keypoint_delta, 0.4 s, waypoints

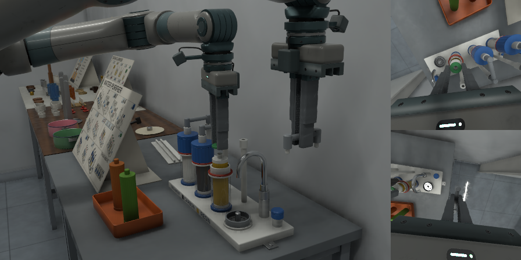R 180 216 682, 0 100 0, 44 0 -90, 10. L 45 280 889, 0 100 0, -23 0 97, 34. Base. Camera 468, -1 27 96, 100 4 0

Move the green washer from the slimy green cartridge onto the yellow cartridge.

R499500501506500490498500508 L499508500503500496501500504 B500500500
